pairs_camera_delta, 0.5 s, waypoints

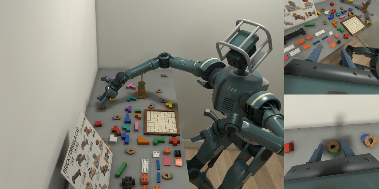R -256 47 2079, -63 72 29, -17 -50 85, 56. L 248 184 1450, -51 34 78, 72 -33 61, 62. Base. Camera 1135, 3 -86 -50

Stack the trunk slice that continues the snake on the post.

R: position x=-2 y=+23 z=+14 | L: position x=+0 y=+0 z=+0 | base forward=+0 left=+0 turn_left=+0.0
